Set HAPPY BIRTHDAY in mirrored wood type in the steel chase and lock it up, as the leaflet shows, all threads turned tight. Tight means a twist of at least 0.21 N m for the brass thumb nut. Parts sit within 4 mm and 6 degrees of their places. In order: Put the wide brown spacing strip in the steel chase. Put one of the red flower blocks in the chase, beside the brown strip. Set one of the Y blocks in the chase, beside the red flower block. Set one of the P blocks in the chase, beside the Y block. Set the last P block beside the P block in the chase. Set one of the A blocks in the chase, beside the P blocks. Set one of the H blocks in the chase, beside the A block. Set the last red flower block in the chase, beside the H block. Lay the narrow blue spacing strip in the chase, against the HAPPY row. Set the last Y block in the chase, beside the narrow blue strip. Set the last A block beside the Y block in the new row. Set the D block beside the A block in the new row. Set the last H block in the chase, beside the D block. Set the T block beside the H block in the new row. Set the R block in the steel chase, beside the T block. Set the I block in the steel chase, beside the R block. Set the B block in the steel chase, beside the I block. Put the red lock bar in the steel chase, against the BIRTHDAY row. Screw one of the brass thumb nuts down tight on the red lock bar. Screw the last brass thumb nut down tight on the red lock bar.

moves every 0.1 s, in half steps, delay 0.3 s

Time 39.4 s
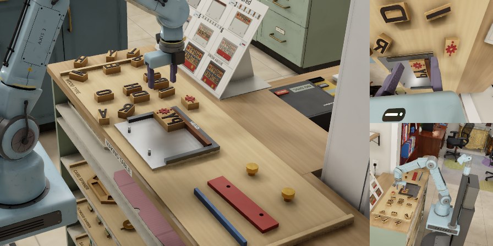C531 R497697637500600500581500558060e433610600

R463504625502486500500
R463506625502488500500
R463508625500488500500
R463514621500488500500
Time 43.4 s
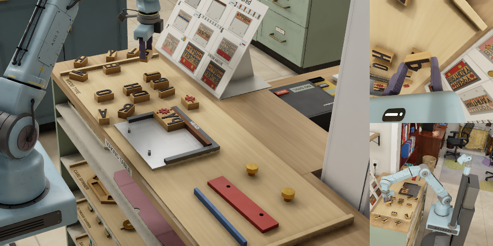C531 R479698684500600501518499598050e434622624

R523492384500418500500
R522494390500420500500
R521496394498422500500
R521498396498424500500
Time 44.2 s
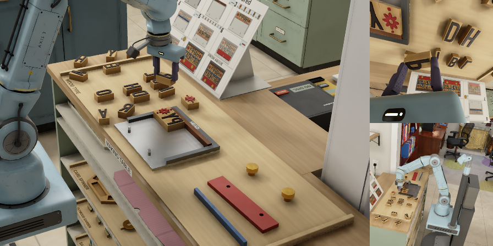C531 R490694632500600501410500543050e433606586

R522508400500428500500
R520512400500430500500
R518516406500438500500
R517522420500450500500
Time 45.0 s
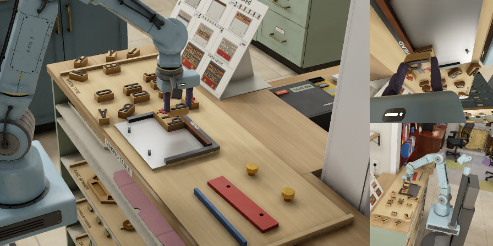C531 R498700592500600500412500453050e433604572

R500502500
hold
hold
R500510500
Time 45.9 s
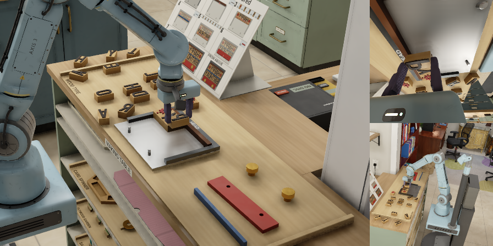C531 R499706591500600500413500451050e437605572

R499508504
R501506506
hold
hold
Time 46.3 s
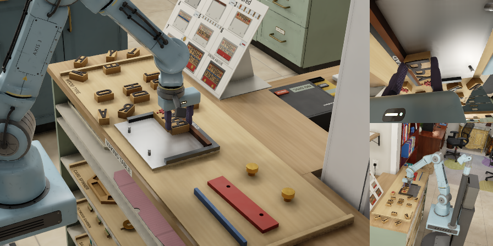C531 R499710591500600500413500451050e439606572

hold
R500500502500500498510
hold
R500500500
hold
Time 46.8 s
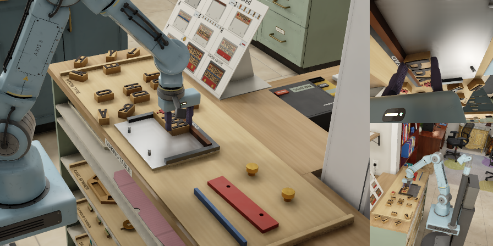C531 R499710592501600500413501451050e439606573

R500496500
R498490500
R496476501500502500500
R493458503500506500500
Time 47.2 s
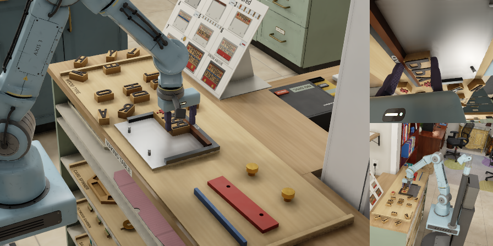C531 R499710592501600500413501451060e439606572

R474454515500526500500
R447464529500556502500
R430474540500576502500
R428484540500580500500
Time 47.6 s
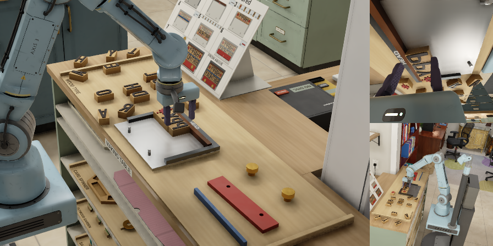C531 R497704592501600500411501455060e432604572

R430492538500580500500
R433496537500578500500
R435498537500576502500
R437498535500576502500
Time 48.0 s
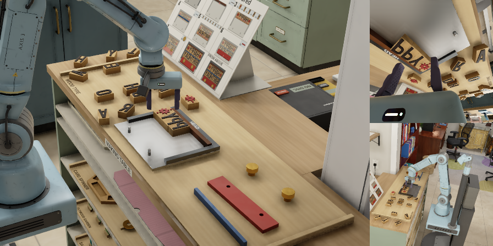C531 R482699601501600500400501509060e419601574

R439502536500574500500
R437506535500572500500
R437508533502572500500
R442514532502566500500
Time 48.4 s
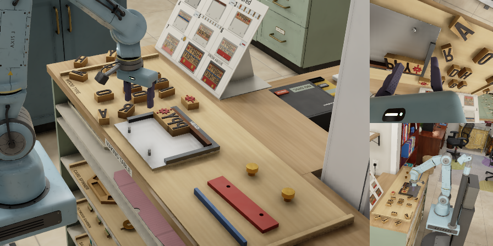C531 R470698608500600500418501558060e412600573

R444522531500558502500
R463528521500538502500
R486526509
R498518502
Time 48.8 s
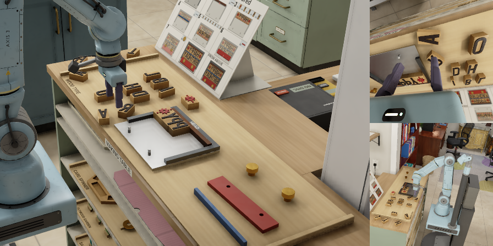C531 R454701616501600500464500593060e407599573

R500508500500500500500
hold
hold
R502516502500504500500
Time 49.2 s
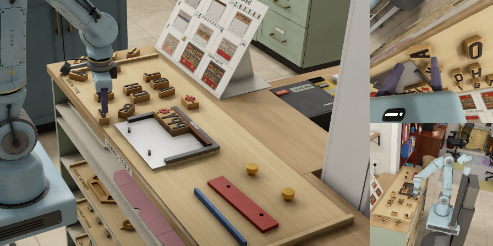C531 R451705618500600500475500597060e409599575

R502530502500508498500
R502530500
R500522498
R500516498
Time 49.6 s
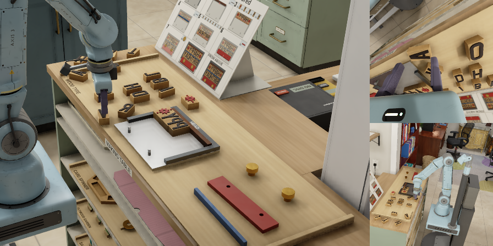C531 R451707618500600500477500597060e410599576

R500508498
hold
R500502500
hold
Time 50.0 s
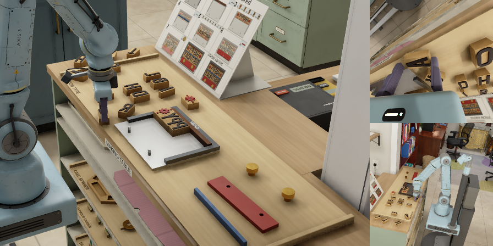C531 R451712618501600500479500598060e414600578

R500500500
R500498500502500500460
R500500500502500500460
R500500500500500500460
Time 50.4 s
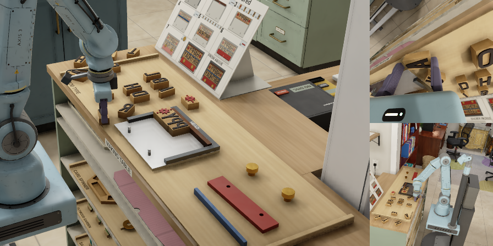C531 R451713618501600500479500598060e415600578

R500500500500500500460
R500500500500500500490
R500500500500500500490
R500496500500500500490
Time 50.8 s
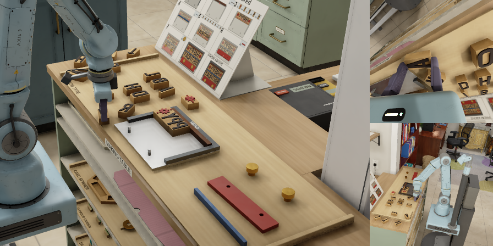C531 R451713618501600501479500598050e414600578

R500478500
R505456497500496500500
R524448483500476500500
R548448469500454500500
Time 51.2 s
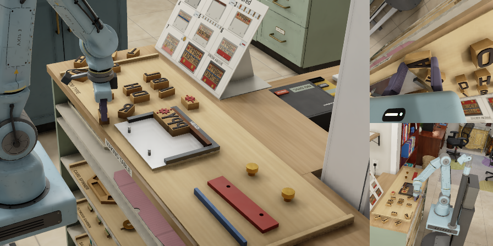C531 R451712618501600501479500598050e414600578

R559460464498442502500
R562472460498436500500
R562484460500432500500
R562488458500430500500
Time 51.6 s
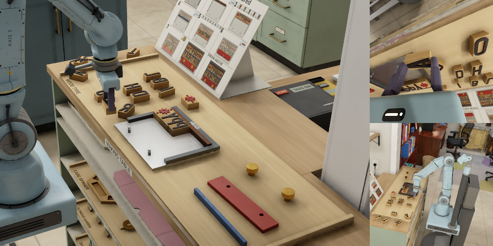C531 R458701613501600501456499590050e408599573

R564490459500430498500
R564492459500428498500
R564494459498426500500
R564498459498426500500
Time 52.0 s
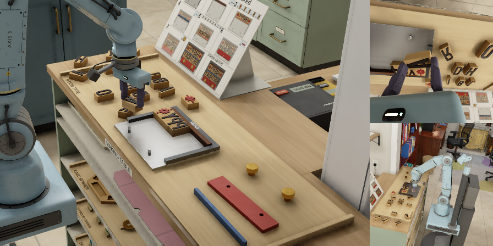C531 R472697604500600501417500556050e413600573

R565502457500426498500
R569504454500422498500
R569510456500426500500
R557520463500442500500
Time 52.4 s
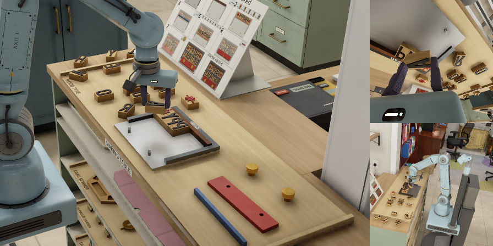C531 R486696595500600500400500504050e422601573

R541526472500460500500
R519524488500480500500
R505520497
hold
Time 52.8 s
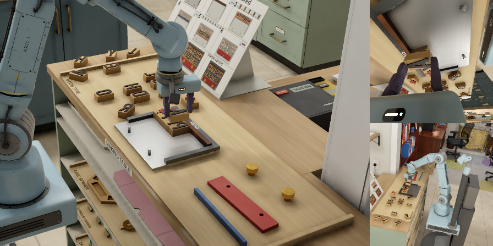C531 R500699586500600501410500456050e434604571

R500504500
hold
hold
hold
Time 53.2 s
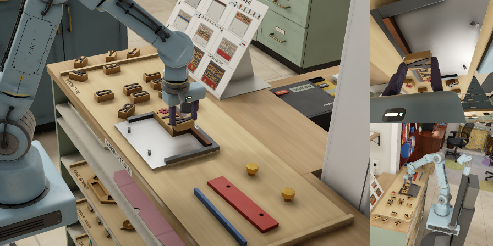C531 R502703585500600500413500451050e436605571

R502508500
R502518500
R502526500
R500526500500500498500
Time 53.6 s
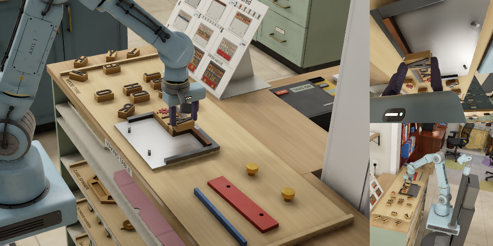C531 R502703585500600500413501451050e436605571

R500522500
R500516500
R502510502
R499504506
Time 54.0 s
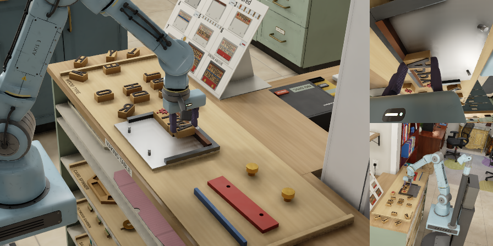C531 R502709585501600501413501451050e439606572

R499502504
hold
hold
hold
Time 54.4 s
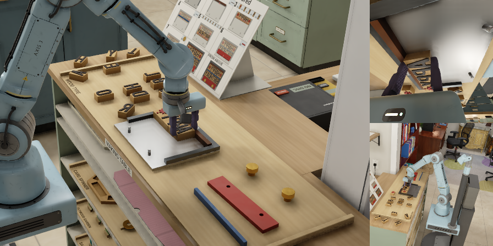C531 R502710586501600501413501451050e440607572

R500500500500500500510
hold
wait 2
R500496500
R500490500
